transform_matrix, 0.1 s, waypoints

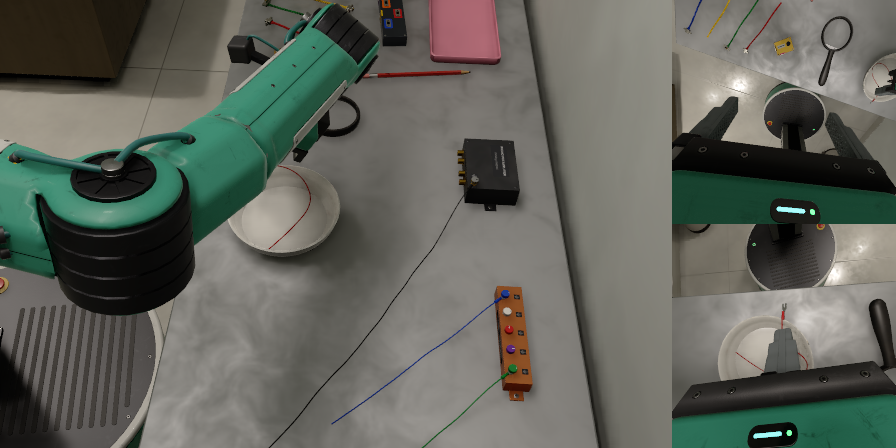R 534 -91 78, -50 3 -86, 6 100 0, 0. L 539 188 301, 0 0 -100, 0 -100 0, 110. Camera 566 -738 757, 7 62 -79, 99 -10 0
right matrix: -0.863 0.055 -0.502 0.534 0.046 0.998 0.031 -0.091 0.503 0.003 -0.864 0.078; gripper: 0.000
left matrix: 1.000 0.000 -0.002 0.539 0.000 -1.000 0.001 0.188 -0.002 -0.001 -1.000 0.301; gripper: 0.110

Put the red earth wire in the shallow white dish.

right matrix: -0.760 -0.478 -0.441 0.542 -0.414 0.878 -0.240 -0.104 0.502 0.000 -0.865 0.045
left matrix: 1.000 0.000 -0.001 0.539 0.000 -1.000 0.001 0.188 -0.001 -0.001 -1.000 0.301
